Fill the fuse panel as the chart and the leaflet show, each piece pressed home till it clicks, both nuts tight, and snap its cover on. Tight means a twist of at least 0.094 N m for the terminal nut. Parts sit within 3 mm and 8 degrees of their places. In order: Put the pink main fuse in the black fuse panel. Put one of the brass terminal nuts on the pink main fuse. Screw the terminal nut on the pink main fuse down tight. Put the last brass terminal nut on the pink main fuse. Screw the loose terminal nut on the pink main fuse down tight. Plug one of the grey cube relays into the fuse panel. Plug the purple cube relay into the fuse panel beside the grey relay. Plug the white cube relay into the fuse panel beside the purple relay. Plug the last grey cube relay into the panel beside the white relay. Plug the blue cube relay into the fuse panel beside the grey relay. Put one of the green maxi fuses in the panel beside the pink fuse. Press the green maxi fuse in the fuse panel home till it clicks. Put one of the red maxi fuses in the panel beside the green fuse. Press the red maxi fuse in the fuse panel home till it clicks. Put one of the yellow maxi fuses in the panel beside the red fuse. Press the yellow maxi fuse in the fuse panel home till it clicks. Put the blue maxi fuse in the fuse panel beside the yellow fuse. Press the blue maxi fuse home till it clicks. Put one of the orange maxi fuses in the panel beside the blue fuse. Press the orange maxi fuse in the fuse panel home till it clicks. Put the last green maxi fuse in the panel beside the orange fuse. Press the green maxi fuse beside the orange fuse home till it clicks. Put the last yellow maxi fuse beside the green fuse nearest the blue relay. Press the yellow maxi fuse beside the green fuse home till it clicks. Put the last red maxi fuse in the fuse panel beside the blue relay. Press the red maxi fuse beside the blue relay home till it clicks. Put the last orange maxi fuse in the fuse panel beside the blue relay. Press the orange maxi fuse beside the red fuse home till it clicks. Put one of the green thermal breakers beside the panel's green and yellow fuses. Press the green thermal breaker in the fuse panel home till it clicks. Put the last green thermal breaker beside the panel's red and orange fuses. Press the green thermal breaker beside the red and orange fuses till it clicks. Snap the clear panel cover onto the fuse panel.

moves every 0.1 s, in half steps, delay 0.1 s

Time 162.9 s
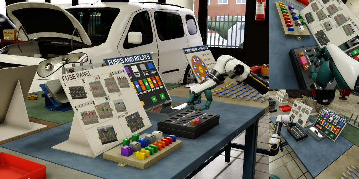C511 R565598608493600499401492485002t518533606i519557608m506544563r490542556l478542551e665584619

hold
hold
hold
hold
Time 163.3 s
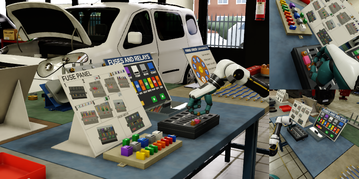C511 R565600608492600499401492485002t518533606i519557608m506544563r490542556l478542551e665585618

R503498497
R505502496501500498500
R507504496
R503504497
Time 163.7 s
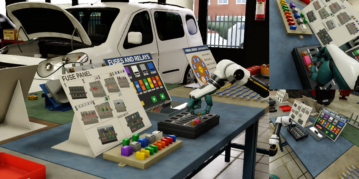C511 R566601607493600499401493485002t518533606i519557608m506544563r490542556l478542551e666585618

R500502500
R498502501
R498500501500500500500t500504497i501494498m500501499r500501500
R500500500
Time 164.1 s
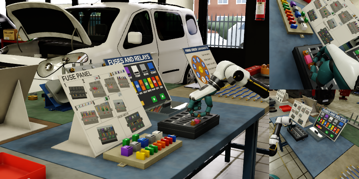C511 R565602607494600499401494485002t518533606i519557608m506545563r490542556l478542551e665585618

R500500500
R502502499
R504504499
R504508499
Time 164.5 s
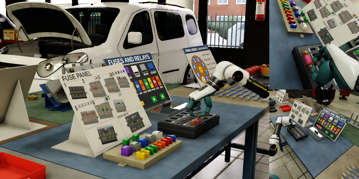C511 R565602608493600499401493485002t518534606i519558609m506545562r490543556l478542551e665585618

R502496499
hold
Rt500505498i501491496
hold
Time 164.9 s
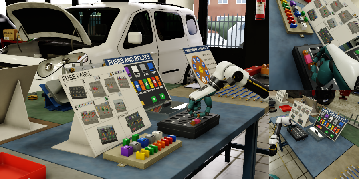C511 R565602608494600499401494485002t518534606i519558609m506545562r490543556l478542551e665585618

hold
hold
hold
R504498499
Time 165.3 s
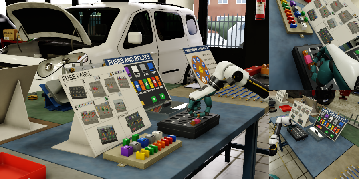C511 R565602608494600499401494485002t518534606i518557609m506545562r490543556l478542551e665585618

R506500498
R504502499
R503502497
R501504498
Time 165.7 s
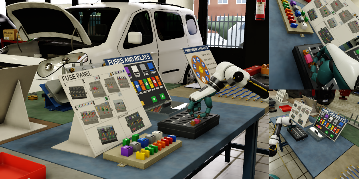C511 R565603608494600499401494485002t518534606i518557609m506545562r490543556l478542551e666585618

R501504498
R502504499
R502506499
R502508499
